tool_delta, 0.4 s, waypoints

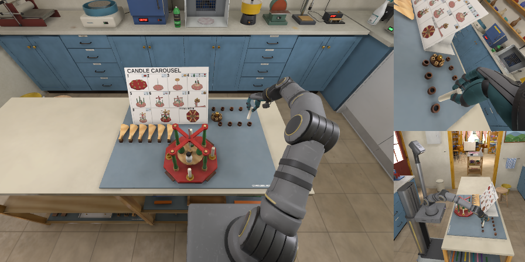R 278 588 608, 0 100 -2, -56 2 83, 7, tips 13 30 104, 20 49 105, 6 50 105. Base. Head 0 52. Camera 721, 0 78 62, 100 0 0

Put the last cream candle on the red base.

R598545450503504539493t501510497i499496499m499495498 B500500500 E500500
